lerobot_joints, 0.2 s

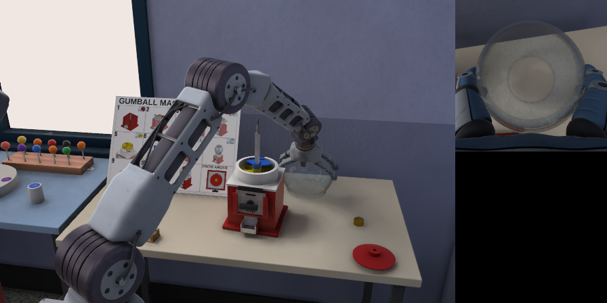R joints 32 44 80 30 27 42, 1014 -365 79, 55 -7 -83, -13 -99 0, 126, tips 19 -86 139, 18 86 139, -18 86 139, -18 -87 138. Torso joints 271. Base. Camera -308 -373 728, 89 18 -41, 19 -98 -1
{"j1.pos": 31.8, "j2.pos": 44.4, "j3.pos": 80.0, "j4.pos": 29.8, "j5.pos": 27.4, "j6.pos": 42.3, "grip.pos": 100, "thumb_x.pos": 18.6, "thumb_y.pos": -85.7, "thumb_z.pos": 139.0, "index_x.pos": 18.4, "index_y.pos": 85.6, "index_z.pos": 139.4, "middle_x.pos": -18.4, "middle_y.pos": 86.1, "middle_z.pos": 138.7, "ring_x.pos": -18.4, "ring_y.pos": -86.8, "ring_z.pos": 137.9, "t1.pos": 271.0, "forward.pos": 0.0, "left.pos": 0.0, "turn_left.pos": 0.0}

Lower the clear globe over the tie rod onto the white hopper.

{"j1.pos": 31.8, "j2.pos": 44.5, "j3.pos": 79.8, "j4.pos": 29.7, "j5.pos": 27.6, "j6.pos": 42.4, "grip.pos": 100, "thumb_x.pos": 18.6, "thumb_y.pos": -55.0, "thumb_z.pos": 148.4, "index_x.pos": 18.4, "index_y.pos": 40.5, "index_z.pos": 149.8, "middle_x.pos": -18.4, "middle_y.pos": 40.2, "middle_z.pos": 150.3, "ring_x.pos": -18.4, "ring_y.pos": -41.1, "ring_z.pos": 149.2, "t1.pos": 271.0, "forward.pos": 0.0, "left.pos": 0.1, "turn_left.pos": 0.0}
